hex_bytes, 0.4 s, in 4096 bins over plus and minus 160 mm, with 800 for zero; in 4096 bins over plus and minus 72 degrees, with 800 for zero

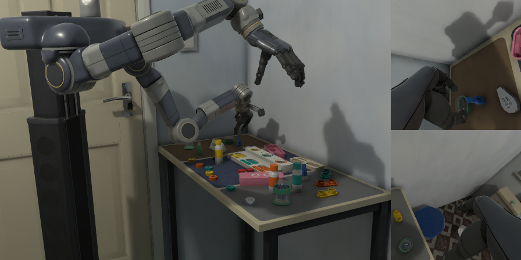R 213 128 1068, 6 100 5, 84 -2 -54, 96, tips 15 -12 123, 21 106 124, 4 106 125, -13 107 122, -28 104 102. L 179 419 1750, -35 88 30, -59 4 -81, 25, tips 15 -19 124, 15 -74 125, 6 -44 74, -10 -40 66, -21 -39 60. Base. Camera 495, -1 23 97, 100 4 0

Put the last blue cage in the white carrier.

8008008008008008000008008008008008008008008008008008008008008008008268048327FD7F1803CD48017CF800801839801800800800800800800800800800800800800
